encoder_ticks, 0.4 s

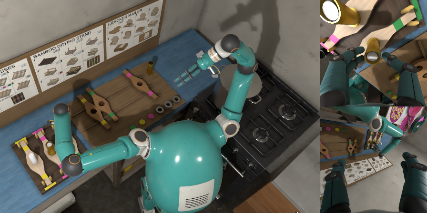R joints 169 53 -50 79 -37 93 154, 182 37 636, 0 67 -75, -64 58 51, 126, tips 0 -75 146, 12 74 147, -12 74 147. L joints 111 136 -95 115 -77 83 -15, 284 558 121, -2 1 -100, 96 -28 -2, 40, tips 0 29 146, 12 -29 147, -12 -27 147. Torso joints 399. Base. Camera -516 467 1600, 49 -25 -83, -27 -95 13
3968,2649,1475,2952,1632,3102,3802,126,0,-75,146,12,74,147,-12,74,147,3315,3591,962,3352,1174,2994,1876,40,0,29,146,12,-29,147,-12,-27,147,399,0,0,2048

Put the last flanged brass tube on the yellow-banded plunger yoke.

3968,2649,1475,2952,1632,3102,3802,126,0,-75,146,12,74,147,-12,74,147,3315,3592,966,3351,1175,2998,1875,50,0,34,146,12,-34,147,-12,-34,147,399,0,0,2048
